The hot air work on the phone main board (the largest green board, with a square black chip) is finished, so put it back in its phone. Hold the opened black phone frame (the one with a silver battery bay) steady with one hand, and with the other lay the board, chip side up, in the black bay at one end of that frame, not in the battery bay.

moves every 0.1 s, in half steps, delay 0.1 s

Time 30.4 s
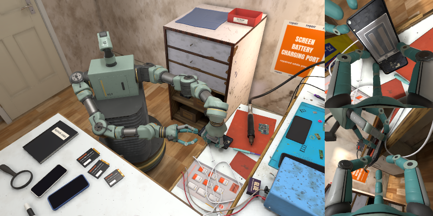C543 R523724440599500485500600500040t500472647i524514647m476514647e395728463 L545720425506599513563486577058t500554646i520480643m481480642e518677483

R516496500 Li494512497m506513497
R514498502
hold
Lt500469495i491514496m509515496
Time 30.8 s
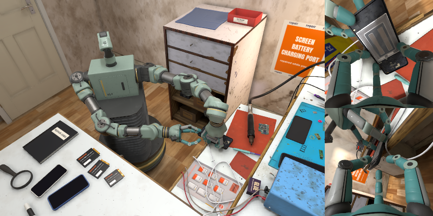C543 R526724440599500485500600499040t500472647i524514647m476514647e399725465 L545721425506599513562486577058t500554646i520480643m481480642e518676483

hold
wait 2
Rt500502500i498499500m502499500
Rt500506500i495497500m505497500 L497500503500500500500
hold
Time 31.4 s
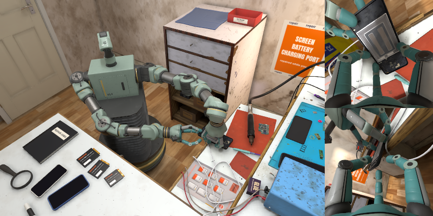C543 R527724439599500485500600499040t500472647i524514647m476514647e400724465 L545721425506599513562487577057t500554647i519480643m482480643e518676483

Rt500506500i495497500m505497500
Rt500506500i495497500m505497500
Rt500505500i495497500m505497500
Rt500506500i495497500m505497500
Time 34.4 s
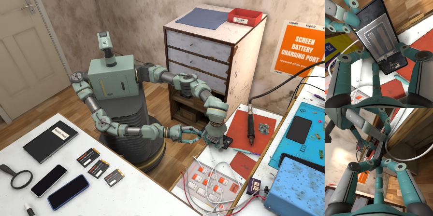C543 R527725439599500485500600499002t500488647i507504645m494504646e400724465 L545721425505599513562487577058t500553647i520478643m482479643e518676483

L497504503t500503500i524492500m468490502
R499498504 Li510499499m471490500
Li501502500m473492499
Lm477493499
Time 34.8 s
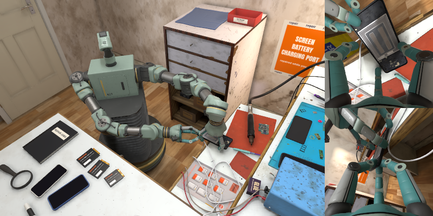C543 R527724439599500485500600499002t500488647i506505646m494504646e400724465 L544719425506599512563488577095t500556646i552470646m457473645e518676484

hold
Li498501500
Li499500500m495497500
Lm498498501
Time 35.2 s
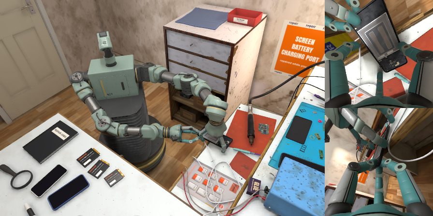C543 R527725440599500485500600499002t500488647i506505646m494505646e400724465 L545719425506599511563488577105t500556646i549472647m440469645e519676484

Lm502500501
Lm504500502
R498496501 L496508507m507501502
L496504507m509501502
L496502507m511502502
L496498507m513503502
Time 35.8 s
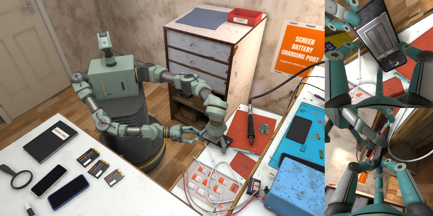C543 R527725439599500485500600499002t500488647i506505646m494505646e400724465 L545719425506599511562488577105t500556646i549472647m440468645e519676484

L494492507m515504502
R497496503 L494484507m514504502
L494476507m510504501
L494470507m501502500
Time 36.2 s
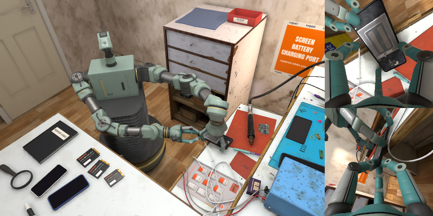C543 R527725439599500485500600499002t500488647i506505646m494505646e400724465 L545719425506599512562487577096t500556646i549472647m453471647e517675483

L495476505m497500499
Lm495499499
hold
hold
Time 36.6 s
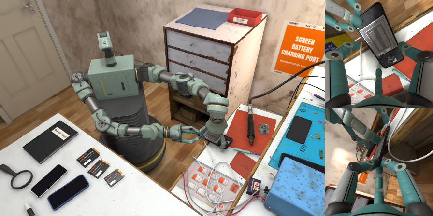C543 R527724439599500485500600499002t500488647i506505646m494505646e400724465 L545715425505599513563487577096t500557646i549472647m453472647e514672481

hold
hold
L496498507
R497494503 L494498509
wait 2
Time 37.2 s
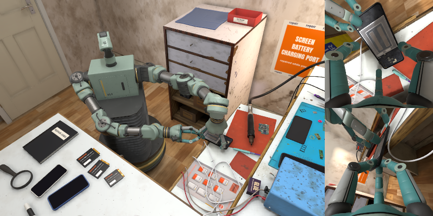C543 R527724439599500485500600499002t500488647i506505646m494505646e400724465 L545715425505599513562486577097t500557646i549472647m452472647e514672481

hold
L510484509500502498500t500498500i499501500m501501500
L525470515501508496500t500489500i491505500m509505500
L540458521500520492500t500497500i496502500m504502500
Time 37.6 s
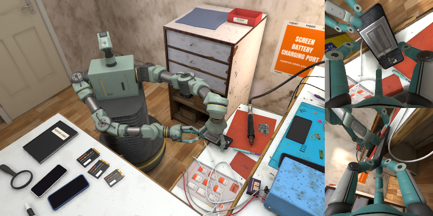C543 R527724439599500485500600499002t500488647i506505646m494504646e400724465 L545715426506599513563486577096t500556646i549472647m452472647e515672482

L544458522501532488500t500491500i488507499m512507499
L549460525502540484500t500496500i496503500m504503500
L551466526504542483500i497502500m503502500
L555470528503542482500t500495499i494504499m506503499
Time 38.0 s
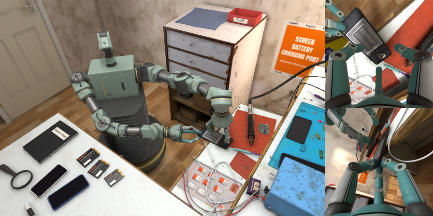C543 R527724439599500485500600499002t500488647i506505646m494504646e400724465 L553708428513598512573482566075t500547646i539478646m462478646e511669480

L555476527503542482500t500499500i500500501m500499500
L559480528503542482500i501499500m499499500
L559486528504542483500
L559488528503542482500
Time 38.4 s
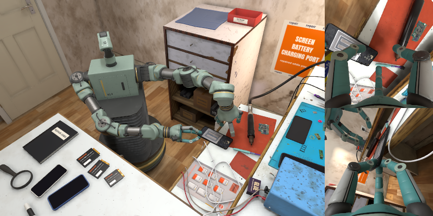C543 R527724439599500485500600499002t500488647i506505646m494504646e400724465 L564704432527596509585472545072t500545646i538478647m463478646e520666489

L559490528503542482500
L559490528503542482500
L561492528504542483500
Rt500508496i491495494m509493493 L561494526504542483500e534508546
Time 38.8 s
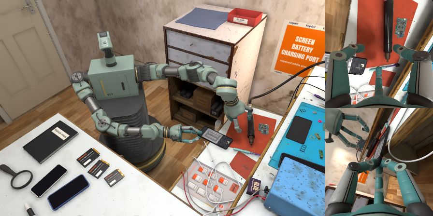C543 R527724439599500485500600499002t500488647i506505646m494504646e400724465 L576702436538592503590462521074t500545646i539477646m462477646e528667499

L561496526502542484500
L562498524502542484500
L562502524502542484500
L564506523503542482500
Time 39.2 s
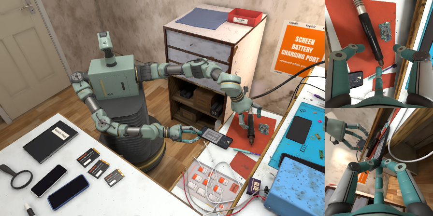C543 R527724439599500485500600499002t500488646i506505645m494504646e400724465 L587702440547588493588453497074t500545646i539477646m462477646e535668508

L562508522503540482500
L555508520501530488500
L544508515502518492500
L526504511
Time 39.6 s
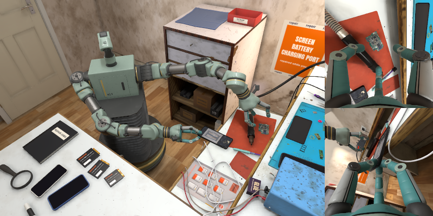C543 R527724439599500485500600499002t500488646i506505645m494505646e400724465 L599703444552583483580445475074t500545646i539477646m462477646e540673516

hold
hold
L498496501498500500500
L498496501
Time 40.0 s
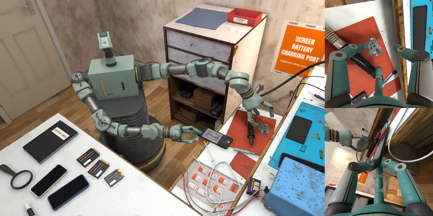C543 R527724439599500485500600499002t500488646i506505645m494505646e400724465 L603704445553583482578444473074t500545646i539477646m462477646e541674517

hold
L500498502
L507512498500500498500
L518528494499500496500
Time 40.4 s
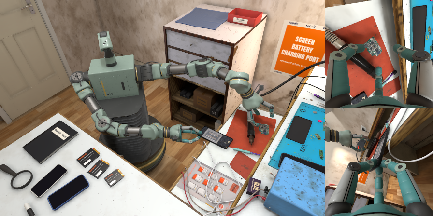C543 R527724439599500485500600499002t500488646i506505645m494505646e400724465 L603705444553583481578444473074t500545646i539477646m462477646e541674517

L526542488
L532548488497500495500
L527540490
L518528494
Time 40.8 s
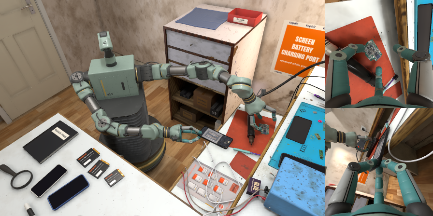C543 R527724439599500485500600499002t500488646i506505645m494505646e400724465 L607711442555582481577442473074t500545646i539477646m462477646e541677514

L509512498
hold
hold
hold
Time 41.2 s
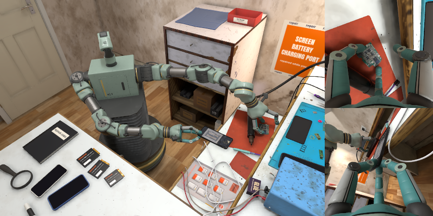C543 R527724439599500485500600499002t500488646i506505645m494505646e400724465 L610715441555581481576441474074t500545646i539477646m462477646e540680512

hold
hold
L496494501
L496494499
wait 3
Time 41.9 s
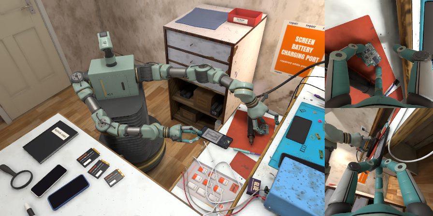C543 R527724439599500485500600499002t500488646i506505645m494505646e400724465 L610715441555581480576441473074t500545646i539477646m462477646e540680511

L497496503t500502500i502499500m498499500
L499498504
L501502504
L501506504
L501510504
L499508504t500502500
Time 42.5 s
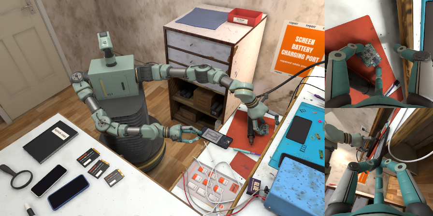C543 R527724439599500485500600499002t500488646i506505645m494505646e400724465 L611716441556581480576441474077t500545646i541477646m460477646e540680511

L497496503
hold
Li500499501m499499501
Li500499501
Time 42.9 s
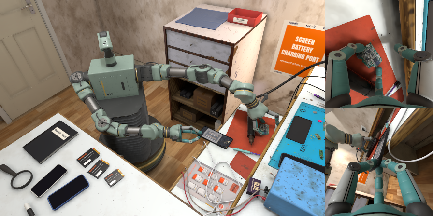C543 R527724439599500485500600499002t500488646i506505645m494505646e400724465 L611717441555581480576441473078t500547646i541477646m460477646e540680511

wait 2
Lt500499501i499500500m501500500
L498498501t500491501i492504500m508505500
L498502501t500488500i490506500m510506500
Lt500498500i498501500m502501500
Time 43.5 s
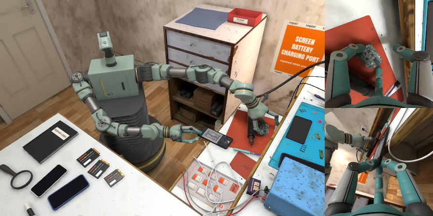C543 R527724439599500485500600499002t500488646i506505645m494505646e400724465 L611717441555581481576441473069t500542647i537479647m463479647e540680511

Lt500498499i494503499m506502499
Lt500498499i492502498m507502498
hold
Li492502498
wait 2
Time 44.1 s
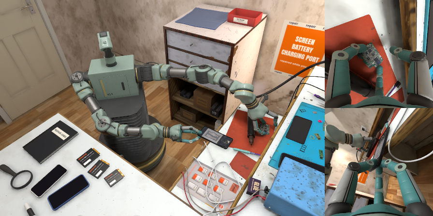C543 R527724439599500485500600499002t500488646i506505645m494505646e400724465 L611717441555581480576441473064t500536646i537482647m463481647e540681511

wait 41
L495484503
L491468504
L481438501502504500500
L466418497502506500500
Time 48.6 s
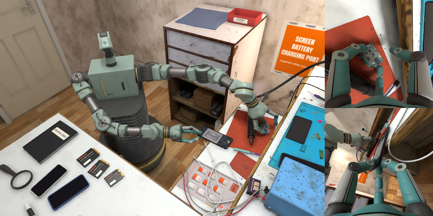C543 R527724439599500485500600499002t500488646i506505645m494505646e400724465 L610715441555581480576441473064t500536646i537482646m463481647e540680511

L438426486502512500500
L413452476502518500500
L397480467501522502500
L393492464501522502500
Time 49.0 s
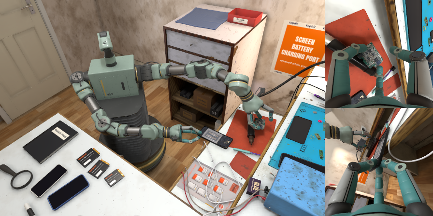C543 R527724439599500485500600499002t500488646i506505645m494505646e400724465 L602704439554581478575442468064t500536646i537482646m463481647e539674513

L390498462503522505500
L390498462503522505500
L390502462503522505500
L392508464501522502500
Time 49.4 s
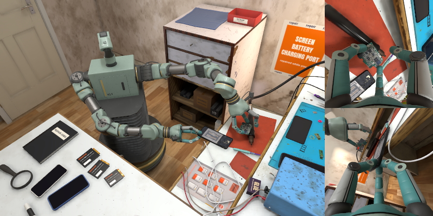C543 R527724439599500485500600499002t500488646i506505645m494505646e400724465 L583704432549583472571444457064t500536646i537482646m463481647e540673515

L395524465501520502500
L403536469501518502500
L422538474
L444530484
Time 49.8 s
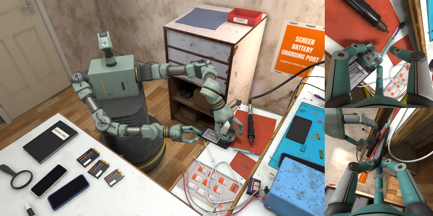C543 R527724439599500485500600499002t500488646i506505645m494505646e400724465 L563709424544584467565445447064t500536646i537482646m463481647e539674513

L471516493
hold
R497496503 L496498501
L498496501
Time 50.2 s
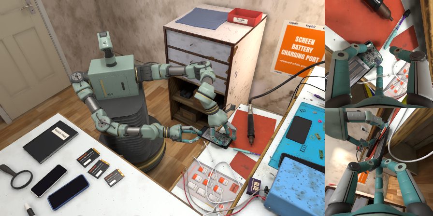C543 R527724439599500485500600499002t500488646i506505645m494505646e400724465 L558712422543584467565446447064t500536646i537482646m463481647e539675511

hold
hold
hold
hold
L500496502
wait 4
L500504502500498502500
L501510504498496501500
L501512504
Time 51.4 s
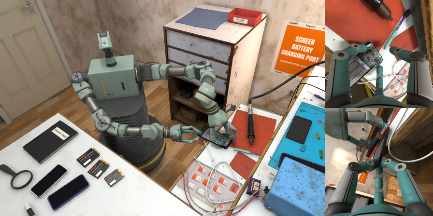C543 R527724439599500485500600499002t500488646i506505645m494505646e400724465 L558713422542584467565446447064t500536646i537482646m463481647e539675511

L501506504
L500500502
hold
hold
hold
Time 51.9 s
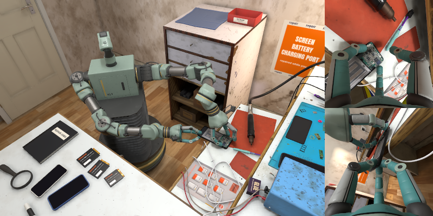C543 R527724439599500485500600499002t500488646i506505645m494505646e400724465 L558715423543584466566446448064t500536646i537482646m463481647e539677512

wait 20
L498498501500498500500
L495500503
hold
L497500503
hold
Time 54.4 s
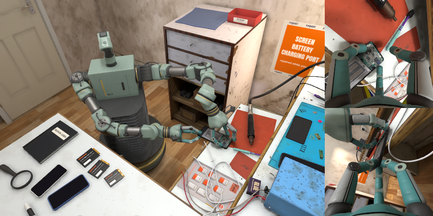C543 R527724439599500485500600499002t500488646i506505645m494505646e400724465 L558715423543584467567446449064t500536646i537482646m463481647e539677511

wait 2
L498496501
hold
Lt500501500i494501499m507501499
Lt500505500i498499499m503499499
Lt500509501i502496500m499496500
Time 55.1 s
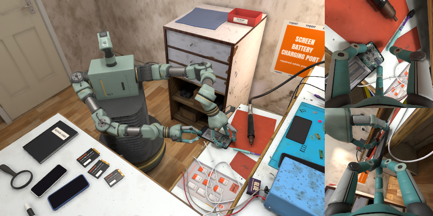C543 R527724439599500485500600499002t500488646i506505645m494505646e400724465 L558715423543584467567446449064t500537646i537482646m463481647e539677512

Lt500509501i503495500m497496500
Li504496500m496496500
L498496501i504496501m496496500
Li504496501m496496500
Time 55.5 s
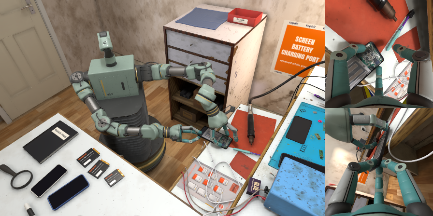C543 R527724439599500485500600499002t500488646i506505645m494505646e400724465 L558715423543584467567446449074t500546647i539478646m462478646e539677511

hold
Lm499500500
Li503496500m501501500
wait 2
L497496503501498502500t500508500i510493500m493496500
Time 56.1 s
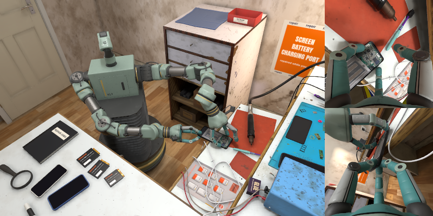C543 R527724439599500485500600499002t500488646i506505645m494505646e400724465 L558715422543584467567446449078t500547647i540477646m459476646e539677511

L494490507502498507500t500510500i508496500m491495500
L486490513507500512500
L479494517513500516500i502500500m496498500
L477500517516500519500
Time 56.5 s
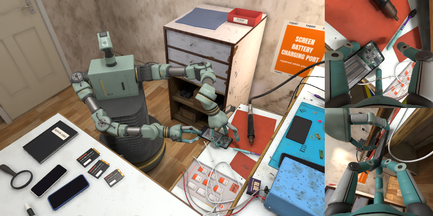C543 R527724439599500485500600499002t500488646i506505645m494505646e400724465 L557715423540586469569449448096t500555647i549471647m452472647e539676511

L478504515516500519500
L480506515512500518500
L482508514509500513500
L487508511
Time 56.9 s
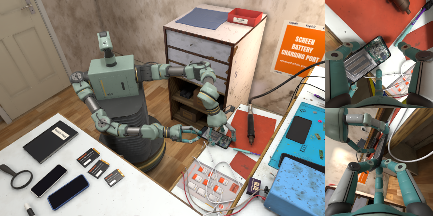C543 R527724439599500485500600499002t500488646i506505645m494505646e400724465 L554716426531592476573461444098t500556647i549472647m451471647e538674509

L493508504
hold
L498500501
hold
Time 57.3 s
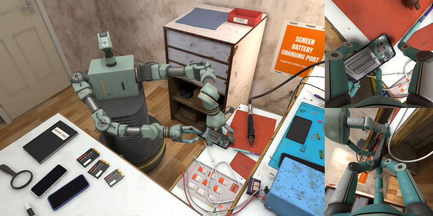C543 R527724439599500485500600499002t500488646i506505645m494505646e400724465 L552718427527594479575466443098t500556647i549472647m451471647e538675509

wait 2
Lt500495500i496502500m504502500
L500498502t500488500i489506500m510506500
L499498504m510506500
L499498504t500491500i490506500m510506500
Lt500501500i498501500m502501500
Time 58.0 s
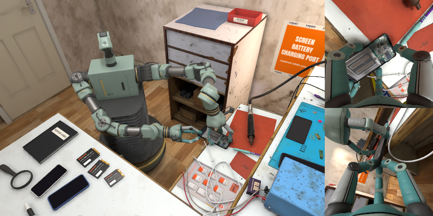C543 R527724439599500485500600499002t500488646i506505645m494505646e400724465 L552718427527594479575466443082t500547647i544475647m456475647e538675509

Lt500499499i493503499m507503499
Lt500495498i488505498m512505498
Lt500492498i486507498m515507498
hold
hold
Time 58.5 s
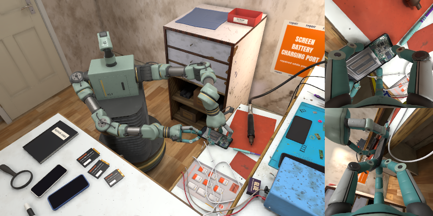C543 R527724439599500485500600499002t500488646i506505645m494505646e400724465 L552718428527594479575466443075t500540645i543478646m457478646e538675509

Lt500501501i490503499m510503499
Lt500496500i488503498m513504498
Lt500495500i487504498m514504498
Lt500494499i485504498m515505498
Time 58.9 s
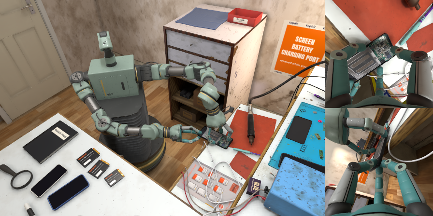C543 R527724439599500485500600499002t500488646i506505645m494505646e400724465 L552717428527594479575466443068t500538645i539481646m460481646e538675509

Lt500496499i484505497m516505497
Li484505498
Li485504498m515504498
Lt500507502i494499501m506499501
Lm507499501
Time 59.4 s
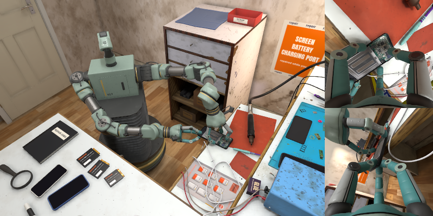C543 R527724439599500485500600499002t500488646i506505645m494505646e400724465 L552717428527594479575466443063t500531644i539482646m460482646e538675509

Li492499501m508499501
Li491499500m510499500
Li490499499m511500499
Rt500506497i494495496m507495495 Li489499499m512500499
Rt500502499i498498499m503498499 Li488499499m513500498
Rt500499500i501500500m499500500 Li487499499m514500498
Rt500498500i502501500m498501500 Li486499498m515500498
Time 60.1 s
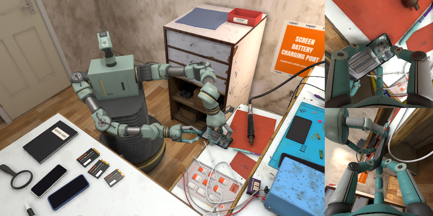C543 R527724439599500485500600499004t500487646i507506646m493506647e400724465 L552717427527594479575465443068t500538646i539481647m461480647e538675509

Rt500497500i503501500m497501500 Li485499498m516500497
Rt500496500i504501500m496501500 Li484499498m517500497
Rt500491500i512505500m487505500 Li483499498m518501497
Ri514505500m485506499 Li482499497m519501496
Ri512504501m486505499 Li481499497m520501496
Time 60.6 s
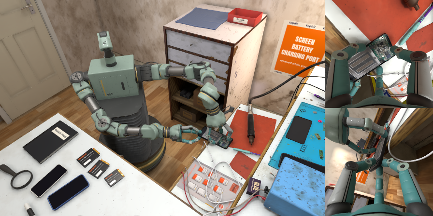C543 R527724439599500485500600499011t500484646i510508646m490508646e400724465 L552717427527594479575465443069t500538646i539480647m461480647e538675509

Ri504502501m496502500 Li480499496m521501495
Ri500500501m501500501 Li479499496m522501495
R495498503m503499501 Li478499496m523501495
R491498504 L500502502i476499495m524502495
